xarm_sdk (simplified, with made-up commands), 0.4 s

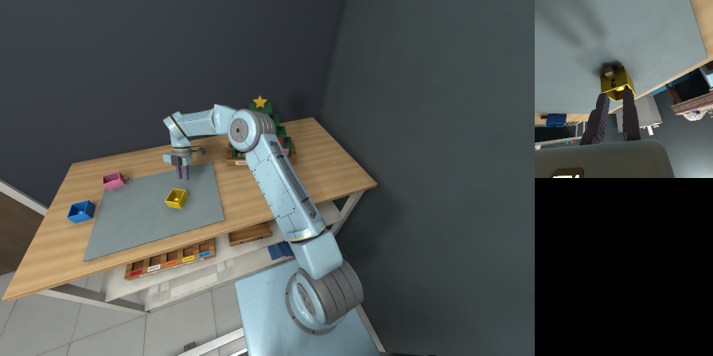R 573 311 91, -38 19 -90, -59 -80 8, 21. Base. Camera 15 159 626, 63 -21 -75, -32 -95 0
arm.set_servo_cartesian([572.9, 310.7, 91.0, 174.8, 24.9, -38.8])
arm.set_gripper_position(244)
base.move(0.0, 0.0, 0.0)

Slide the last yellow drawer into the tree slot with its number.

arm.set_servo_cartesian([569.4, 329.1, 72.1, 178.6, 28.8, -28.4])
arm.set_gripper_position(238)
